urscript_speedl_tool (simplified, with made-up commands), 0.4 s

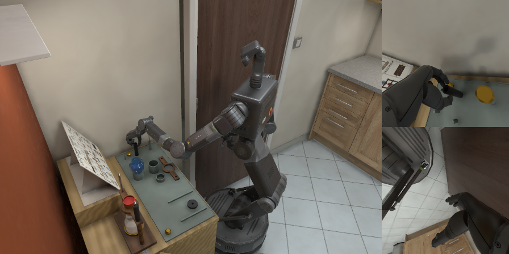R 361 1339 1554, 90 42 -9, -32 80 51, 96, tips 15 -12 123, 21 106 124, 4 106 125, -13 107 122, -28 104 102. L -355 1170 1400, 0 100 0, 94 0 -35, 31, tips 15 -24 124, 24 -70 125, 7 -70 126, -10 -40 66, -21 -39 59. Base. Camera 2055, 0 59 80, 100 0 0

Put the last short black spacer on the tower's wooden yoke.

right: speedl(in_tool([0.000, 0.000, 0.000, 0.00, 0.00, 0.00]), a=5)
right: rq_move(0)
right: set_thumb([0.000, 0.000, 0.000])
right: set_index([0.000, 0.000, 0.000])
right: set_middle([0.000, 0.000, 0.000])
right: set_ring([0.000, 0.000, 0.000])
right: set_little([0.000, 0.000, 0.000])
left: speedl(in_tool([0.000, -0.001, 0.010, 0.00, 0.00, 0.00]), a=5)
left: rq_move(209)
left: set_thumb([0.000, -0.019, 0.000])
left: set_index([0.000, 0.017, 0.001])
left: set_middle([0.000, 0.019, -0.001])
left: set_ring([0.000, 0.000, 0.000])
left: set_little([0.000, 0.000, 0.000])
set_base([0.000, 0.000, 0.000])
